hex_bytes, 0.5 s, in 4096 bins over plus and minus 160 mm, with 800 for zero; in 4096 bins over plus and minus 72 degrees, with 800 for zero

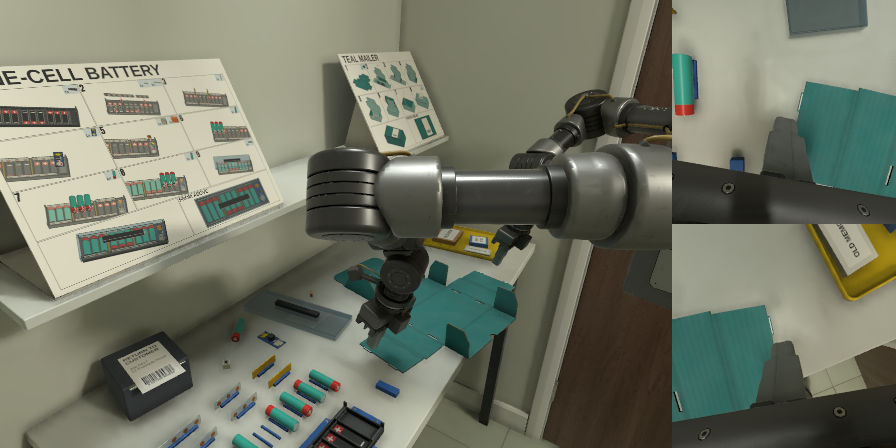R 450 558 1050, -17 95 26, 73 -5 68, 0. L 77 560 702, -21 95 23, 73 0 68, 0. Base. Camera 613, 0 39 92, 100 0 0

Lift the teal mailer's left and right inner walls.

77C7F8963800800800FFB78984395C800800800FFF800800800
